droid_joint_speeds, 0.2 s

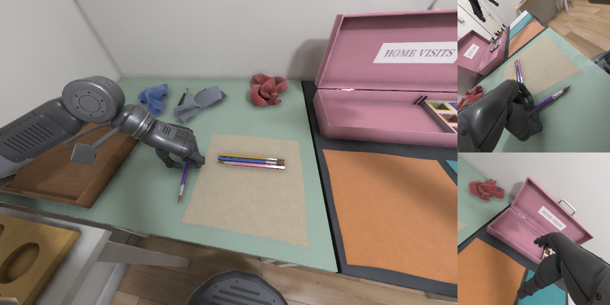R joints 140 69 -75 109 -90 98 -140, 503 -331 973, 0 0 -100, 100 0 0, 96, tips 15 -12 123, 21 106 124, 4 106 125, -13 107 122, -28 104 102. L joints 103 67 -69 121 113 -71 -30, 446 188 785, -1 0 -100, -13 99 0, 9, tips 18 -29 106, 18 -64 108, 6 -43 74, -10 -40 66, -21 -39 59. Torso joints 74. Base. Head 12 32. Camera 261 18 1114, 59 17 -79, 19 -98 -7

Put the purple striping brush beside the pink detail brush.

[0.00, 0.00, 0.00, 0.00, 0.00, 0.00, 0.00, 0.00, 0.000, 0.000, 0.000, 0.000, 0.000, 0.000, 0.000, 0.000, 0.000, 0.000, 0.000, 0.000, 0.000, 0.000, 0.000, -0.07, 0.00, -0.03, 0.02, -0.06, 0.06, -0.02, 0.90, 0.000, 0.000, 0.000, 0.000, 0.000, 0.000, 0.000, 0.000, 0.000, 0.000, 0.000, 0.000, 0.000, 0.000, 0.000, 0.000, 0.000, 0.000, 0.00, 0.00, 0.00]
